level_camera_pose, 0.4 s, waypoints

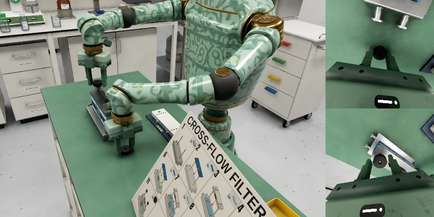R -238 448 920, 1 100 0, 97 -1 -24, 47. L -108 577 680, 1 100 0, 87 -1 49, 34. Base. Camera 591, 2 52 86, 100 -3 0
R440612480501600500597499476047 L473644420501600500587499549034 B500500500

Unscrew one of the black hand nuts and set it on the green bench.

R441612480501600499597499476024 L473644420501600500587500549053
